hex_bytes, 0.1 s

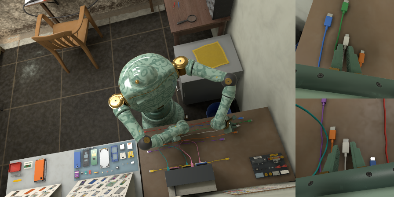R -149 1556 310, -61 77 -22, -35 -1 94, 25. L 335 1555 388, 64 76 10, 16 0 -99, 10. Base. Camera 1577, -17 91 38, 98 18 0

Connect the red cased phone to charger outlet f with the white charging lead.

7F57FF80D800800800C637F37FF808800800800E92800800800
